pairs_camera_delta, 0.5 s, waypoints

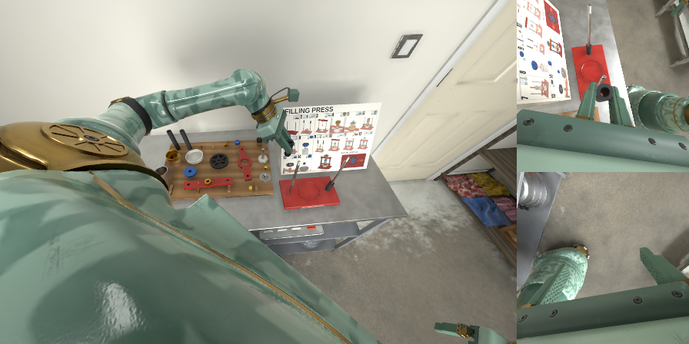R 549 463 453, 0 58 82, 77 52 -37, 110. L 96 -80 534, 59 60 54, -28 78 -56, 20. Base. Head 40 55. Camera 1481, 0 -58 -82

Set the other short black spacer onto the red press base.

R: position x=+0 y=+0 z=+0 | L: position x=+32 y=+12 z=-7 rotation rx=+0.1 ry=+0.0 rz=-0.2 grip=-11
